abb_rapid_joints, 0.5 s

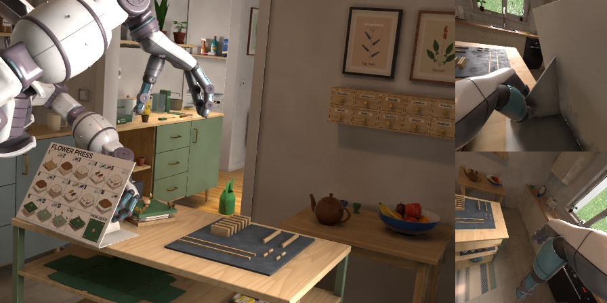R joints 96 105 -40 124 -79 88 -157, 393 -514 532, 1 -1 -100, 100 0 1, 119, tips 21 -14 152, 30 130 154, 6 130 155. L joints 99 74 -120 122 136 -36 -33, 384 183 66, -54 -42 -73, -61 79 0, 0, tips 22 -47 153, 30 -64 155, 5 -66 154. Torso joints 533. Base. Camera 69 -1783 687, 34 92 -18, 94 -33 8
T_ROB_R: MoveAbsJ [95.8,105.1,-40.2,124.2,-78.9,87.6,-156.5], vmax, fine, tool0;
T_ROB_R: g_MoveTo 119.0;
T_ROB_R: Set_thumb [21.3,-13.6,151.9];
T_ROB_R: Set_index [29.9,129.6,153.6];
T_ROB_R: Set_middle [5.8,130.3,154.5];
T_ROB_L: MoveAbsJ [99.3,74.4,-119.6,121.7,136.3,-35.8,-32.9], vmax, fine, tool0;
T_ROB_L: g_MoveTo 0.0;
T_ROB_L: Set_thumb [21.8,-46.5,153.0];
T_ROB_L: Set_index [30.4,-64.3,155.0];
T_ROB_L: Set_middle [5.4,-65.7,153.5];
Set_torso [533.2];
Set_base [0.0,0.0,0.0];

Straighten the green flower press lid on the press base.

T_ROB_R: MoveAbsJ [95.8,105.1,-40.2,124.2,-78.9,87.6,-156.6], vmax, fine, tool0;
T_ROB_R: Set_thumb [21.2,-13.5,151.9];
T_ROB_R: Set_index [30.0,129.5,153.6];
T_ROB_R: Set_middle [5.7,130.2,154.5];
T_ROB_L: MoveAbsJ [98.8,75.0,-118.3,119.9,137.6,-36.1,-32.9], vmax, fine, tool0;
T_ROB_L: Set_thumb [23.3,-61.6,147.3];
T_ROB_L: Set_index [29.4,-53.1,150.7];
T_ROB_L: Set_middle [5.8,-62.0,151.7];
Set_base [0.0,0.1,0.0];
